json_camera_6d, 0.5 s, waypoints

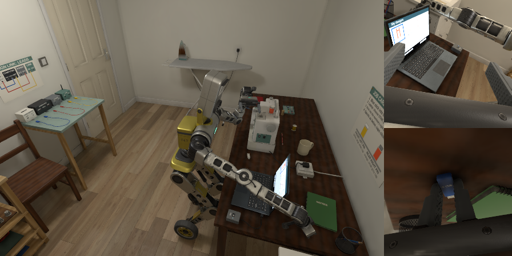R 596 530 1101, 51 64 57, -22 -55 81, 17. L 389 -116 1423, -4 74 -67, -100 -8 -3, 110. Base. Camera 1090, -3 -82 -57
{"right": {"position": [0.596, 0.530, 1.101], "rotation": [-0.831, 0.539, 0.138, -0.221, -0.548, 0.807], "gripper": 0.017}, "left": {"position": [0.389, -0.116, 1.423], "rotation": [0.078, -0.664, -0.744, -0.996, -0.082, -0.031], "gripper": 0.110}, "base": [0.000, 0.000, 0.000]}

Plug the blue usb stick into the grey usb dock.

{"right": {"position": [0.596, 0.500, 1.078], "rotation": [-0.832, 0.538, 0.139, -0.219, -0.547, 0.808], "gripper": 0.000}, "left": {"position": [0.390, -0.116, 1.423], "rotation": [0.078, -0.663, -0.744, -0.996, -0.082, -0.032], "gripper": 0.110}, "base": [0.000, 0.000, 0.000]}
